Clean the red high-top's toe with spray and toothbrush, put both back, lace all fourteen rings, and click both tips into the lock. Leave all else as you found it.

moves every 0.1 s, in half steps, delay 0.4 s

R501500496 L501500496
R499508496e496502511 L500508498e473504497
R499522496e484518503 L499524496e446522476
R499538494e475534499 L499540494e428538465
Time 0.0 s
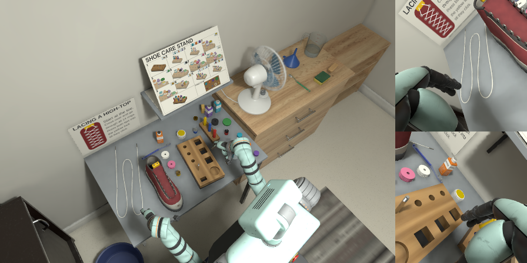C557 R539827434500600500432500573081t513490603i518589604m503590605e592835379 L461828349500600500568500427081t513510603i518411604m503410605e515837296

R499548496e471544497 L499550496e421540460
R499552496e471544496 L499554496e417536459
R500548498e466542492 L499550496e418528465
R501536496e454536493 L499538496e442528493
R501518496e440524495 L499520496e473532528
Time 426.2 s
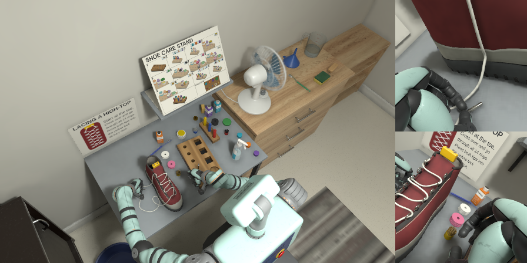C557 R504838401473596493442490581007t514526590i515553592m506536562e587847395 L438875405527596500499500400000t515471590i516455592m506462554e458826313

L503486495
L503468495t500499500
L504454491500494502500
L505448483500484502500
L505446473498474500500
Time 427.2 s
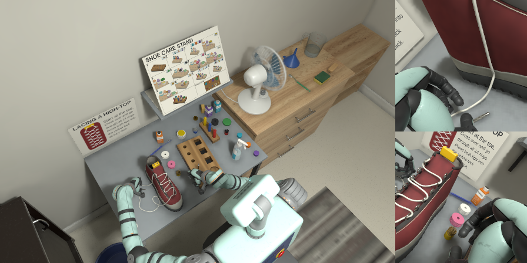C557 R504838401473596493442490581007t514526590i515553592m506536562e587847395 L438863402525597502511499401006t515474590i515447592m506463562e454824305

L505498464498462500500
L505498464498462500500
L505498464498464500500
L506498466498464500500
L506498466498464502500
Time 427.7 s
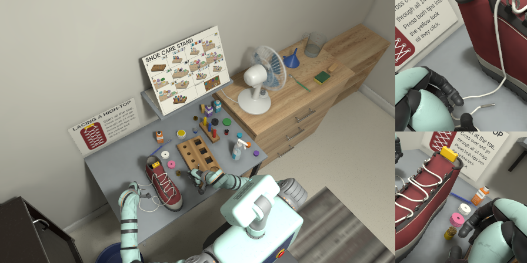C557 R504838401473596493442490581007t514526590i515553592m506536562e587847395 L439856392522597509545498410006t515474590i515447592m506463562e452825292

L506498466498464502500
L507500464496464501500
L507500464496464501500
L506498466498464500500
L506498466498464500500
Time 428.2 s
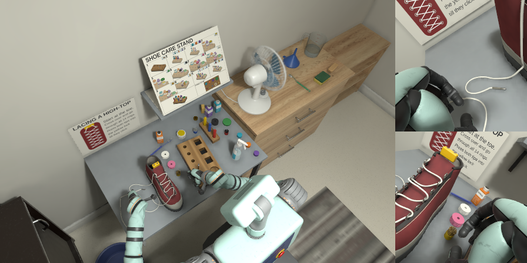C557 R504838401473596493442490581007t514526590i515553592m506536562e587847395 L439855383517597516573498432006t515474590i515447592m506463562e454828284

L508498466496462503500
L508500468496462503500
L508498468498464500500
L508498466498464500500
L508502466496464501500
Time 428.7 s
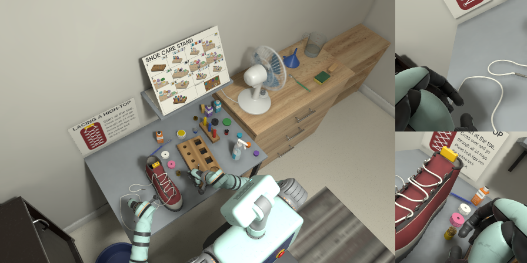C557 R504838401473596493442490581007t514526590i515553592m506536562e587847395 L439854374510598519592498461006t515474590i515447592m506463562e457832282

L508506468496464501500
L508520470496464501500
L508542470496466501500
L508556470496466501500e522514510
L508558468496466501500e523514512
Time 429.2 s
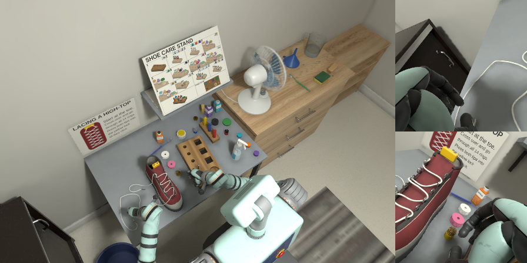C557 R504838401473596493442490581007t514526590i515553592m506536562e587847395 L440854365502598520600499497006t515474590i515447592m506463562e465840283

L506546476498474500500e520512517
L506522489
L506504497
hold
hold
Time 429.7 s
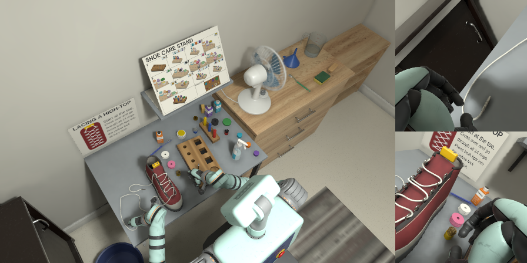C557 R504838401473596493442490581007t514526590i515553592m506536562e587846395 L440865356495598517595500530006t515474590i515447592m506463562e477848284

L491508508500494500500e490494534
L481518516500486502500e493496550
L481520518500486502500
L481520516500488500500
L489516508500492500500
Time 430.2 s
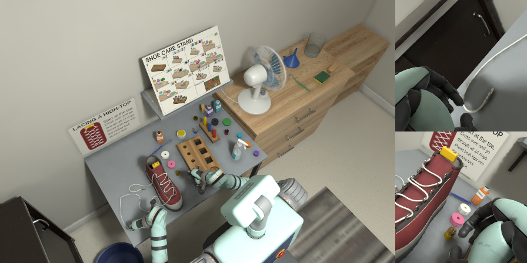C557 R504838401473596493442490581007t514526590i515553592m506536562e587846395 L440868355494598516593500536006t515474590i515447592m506463562e480850284

L500512502
L504512499
L504512497
L504508497
L504504499
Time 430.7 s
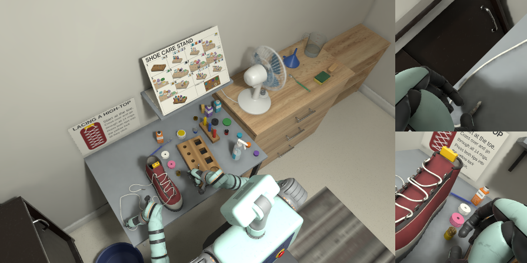C557 R504838401473596493442490581007t514526590i515553592m506536562e587847395 L435873359492599515589500545006t515474590i515447592m506463562e480850290

hold
hold
hold
hold
hold
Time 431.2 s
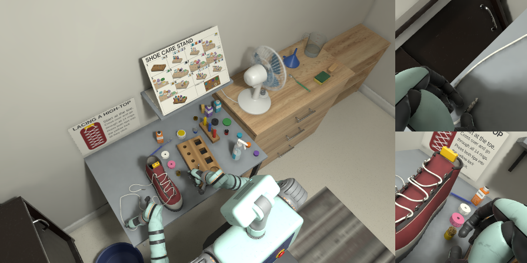C557 R504838401473596493442490581007t514526590i515553592m506536562e587847395 L435875359492598515589500545006t515474590i515447592m506463562e479850289

L506500499
hold
hold
hold
Lt500496501i501505500
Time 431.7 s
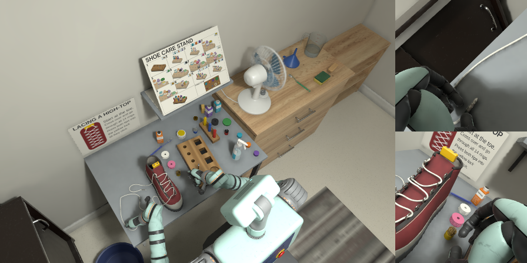C557 R504838401473596493442490581007t514526590i515553592m506536562e587847395 L435875359492598515589500545006t515474590i515447592m506463562e480850289

hold
Lt500497500i501505500
Lt500497500i500505500
Li500505500
Lt500497500i500505499
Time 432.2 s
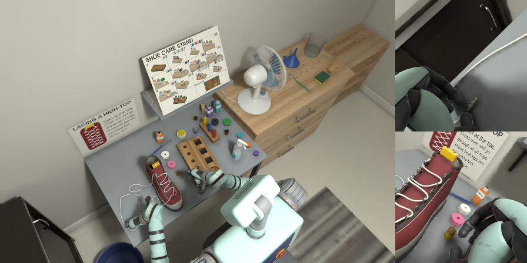C557 R504838401473596493442490581007t514526590i515553592m506536562e587847395 L435875359492598515589500545004t515472591i515449592m506463562e480850290

Lt500496500
Lt500499499i500502499
Lt501497498i501504498m500500498
Lm500500497
Lt500496498i501505498
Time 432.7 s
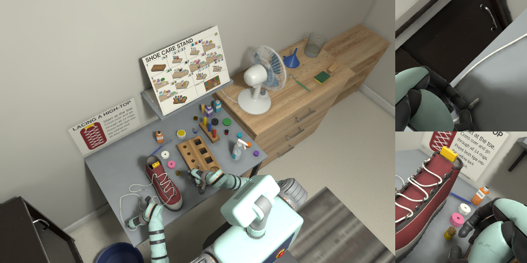C557 R504838401473596493442490581007t514526590i515553592m506536562e587847395 L435875359492598515589500545000t515469591i516455592m506463562e480850290

Lm500500497
hold
Lm500500497
hold
hold
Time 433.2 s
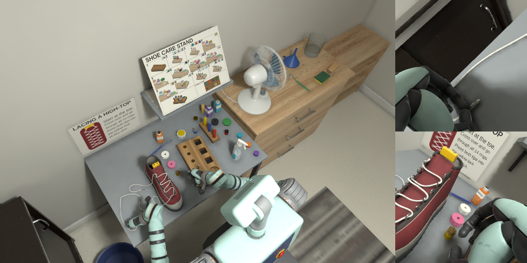C557 R504838401473596493442490581007t514526590i515553592m506536562e587847395 L435875359492598515589500545000t515468591i516456592m506463559e480850290

L504482497m500500498
L506464499
R499500496502492502500 L518456507504500501500e515502544
R495500493505484503500 L531454514511502502500e532506547
R490498492507476503500 L549454521515502505500e537506546
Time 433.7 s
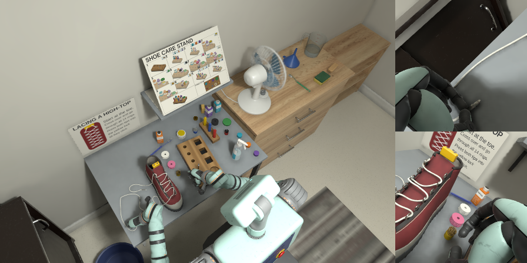C557 R504838401473596493442490581007t514526590i515553592m506536562e587847395 L435874359492598515589500545000t515468591i516456592m506463556e480850290

R488498490509468504500 L562454527520500506500e532504541
R488498488509464506500 L567454532522500506500e524502538
R486496489509464506500 L565456532522502506500
R484498489511464506500 L560466527521502504500
R484498489511464506500 L557476520519502504500
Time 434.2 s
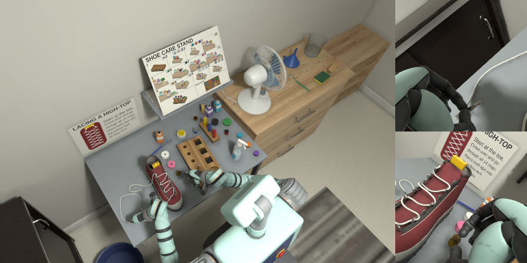C557 R501838400473596493431486571007t514526590i515553592m506536562e589844400 L442862363490596525589498545000t515468591i516456592m506463555e490853296

R486496489509464506500 L556484516517502505500
R486494489509462506500 L554488516517500503500
R484496489509462506500 L552488516515500503500e498496513
R484496489509464506500 L554488516515502503500e496496511
R484496489509464506500 L554490516517502503500e511498514
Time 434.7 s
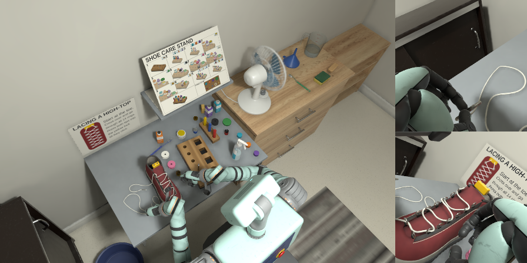C557 R496838398470595493412476542007t514526590i515553592m506536562e593838409 L459851371486589543590494543000t514468591i516456592m506463555e501855301

R485498487509464506500 L550492515517502503500e515500515
R487506486511464506500 L541500512513502504500e502500510
R487514486511464506500 L534512508509500502500e489498504
R487518484509464504500 L529516504507500503500e484498501
R487520484509464504500 L527518505507502503500
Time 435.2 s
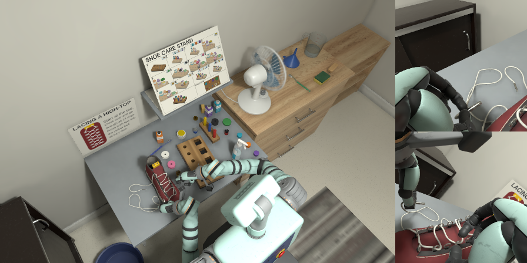C557 R491836396468594491405469507007t514526590i515553592m506536562e594832416 L473848377483580557591490541000t514468591i516456592m506463555e507856300

R487520484511464506500 L525518505508502500500
R487518484511466506500 L525518503508500500500
R487520484509466504500 L527518503506500501500
R487520484509466504500 L525518505506502501500
R490522490509472504500 L518520509506502501500e494498509
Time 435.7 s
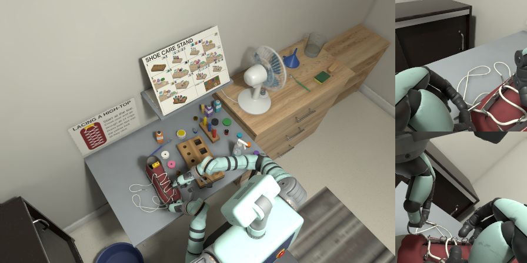C557 R487841393467594489411465471007t514526590i515553592m506536562e593827420 L482850380481575564591489540000t514468591i516456592m506463555e509857297

R491526496507482503500 L508520511t502496497e496498513
R494530501 L500522512
R497530505500498500500 L494520511
R498520502 L495512507
hold
